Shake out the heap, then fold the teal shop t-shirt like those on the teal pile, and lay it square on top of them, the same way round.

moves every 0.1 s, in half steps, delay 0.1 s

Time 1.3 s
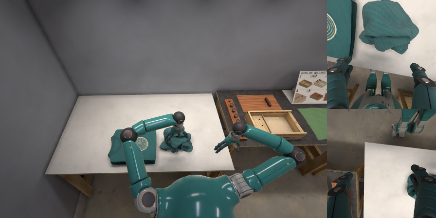C549 R605749378500600500401500486126t500425646i512574647m488574647e669703341 L525749400500600500599500514126t500575645i512426647m488426647e454694376

B503471459
B503475464
B502480471
B501485479
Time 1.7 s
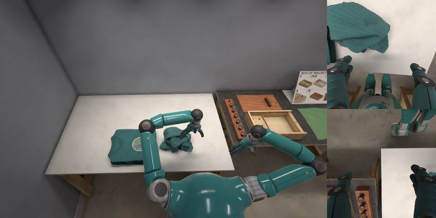C549 R625749373500600500400500497126t500425646i512574647m488574647e684703329 L548749404500600500600500503126t500575645i512426647m488426647e475694387

B501491488
hold
hold
hold
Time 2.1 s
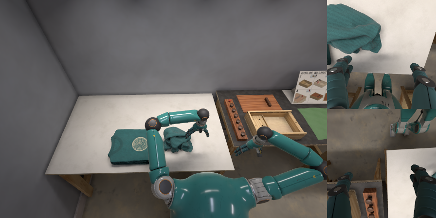C549 R629749371500600500400500499126t500425646i512574647m488574647e687703326 L552749404500600500600500501126t500575645i512426647m488426647e479694389

hold
hold
hold
hold
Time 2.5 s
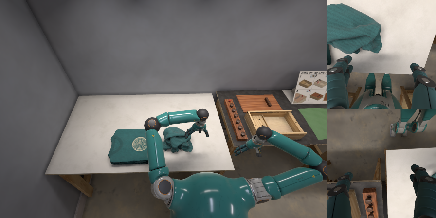C549 R629749371500600500400500499126t500425646i512574647m488574647e687702326 L552749404500600500600500501126t500575645i512426647m488426647e479694389

L495510494503500500500t500498500i500502500m500502500
L488522489508500500500t500490500i500510500m500510500
L481534485514500501500t500488500i500512500m500512500
L477544480517500501500t500489500i500511500m500511500
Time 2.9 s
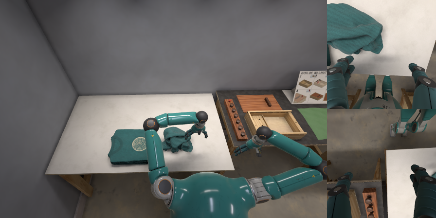C549 R629749371500600500400500499126t500425646i512574647m488574647e687702326 L550753402500600506600500501114t500566646i512435647m488435647e476695388

L474552480518500500500t500492500i500509500m500509500
L475558485521502500500t500494500i500504500m500504500
L476562489524502500500t500497500i500499500m500499500
L481564491523500501500t500497501i500507500m500507500
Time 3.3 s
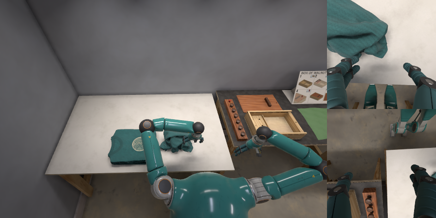C549 R629749371500600500400500499126t500425646i512574647m488574647e687703326 L545765399500598521600500500099t500558646i512442647m488442647e470699388

L486564494521500500500t500502500i500502500m500502500
L490566498518500500500t500496500i500504500m500504500
L494564505511500501500t500480500i500514501m500514501e505530509
L496562514t500498500i500502500m500502500
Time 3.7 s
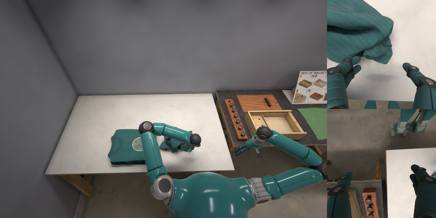C549 R629749371500600500400500499126t500425646i512574647m488574647e687703326 L542779399500594534600500500087t500552647i512448647m488448647e470705389

L498554518t500505499i500496499m500496499
L498544518
L501534516
L499524511i500498500m500498500
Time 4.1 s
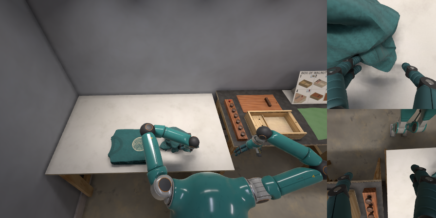C549 R629749371500600500400500499126t500425646i512574647m488574647e687703326 L542789402500594534600500500095t500557646i512445646m488445646e471712391

L500512506
hold
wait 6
Lt500498500i500501500m500501500
L500502503t500494500i500505500m500505500
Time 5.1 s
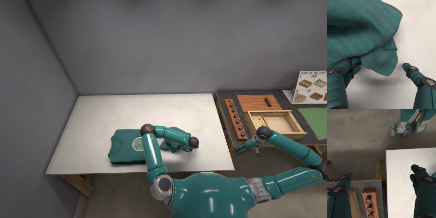C549 R629749371500600500400500499126t500425646i512574647m488574647e687703326 L542791403500594534600500500095t500557646i512444647m488444647e471713391

L500504506
L501508507i500505500m500505500
L500510508i500505500m500505500
L500508508i500505500m500505500
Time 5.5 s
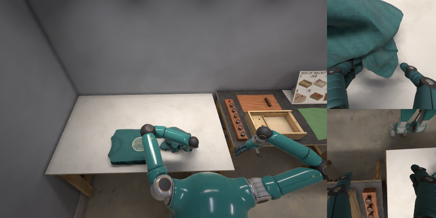C549 R629749371500600500400500499126t500425646i512574647m488574647e687703326 L542792405500594534600500500084t500551646i512450646m488450647e471714391

Lt500498500i500505500m500505500
Lt500497500i500505500m500505500
L500502500t500496500i500505500m500505500
Lt500496500i500505500m500505500
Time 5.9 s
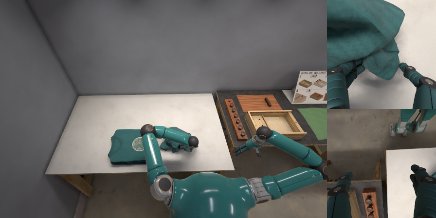C549 R629749371500600500400500499126t500425646i512574647m488574647e687703326 L542793405500594534600500500076t500549646i512455646m488456647e471714391

Li500505500m500505500
Lt500497500i500505500m500505500
Lt500497500i500505500m500505500
Lt500496500i500505500m500505500
